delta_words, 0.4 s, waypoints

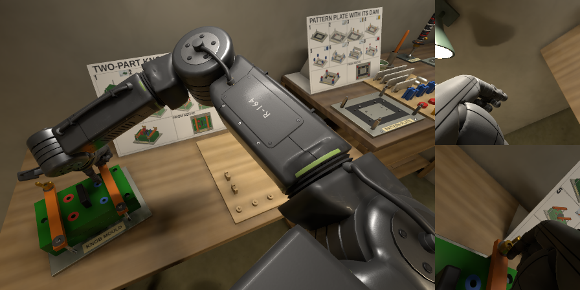R -313 436 327, 1 100 1, -31 0 95, 30, tips 12 11 105, 10 70 105, 5 37 62, -9 34 55, -18 33 49. L -531 191 39, 0 100 0, 62 0 -78, 81, tips 13 10 103, 18 -89 104, 3 -90 105, -11 -90 102, -24 -88 86. Base. Head -38 46. Camera 537, 0 72 70, 100 0 0

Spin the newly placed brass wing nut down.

R left 23 down 1 away 28 tipaway 0 close 2t500499500i502496500m500500499r500500500l500500500 L left 2 down 1 B500500501
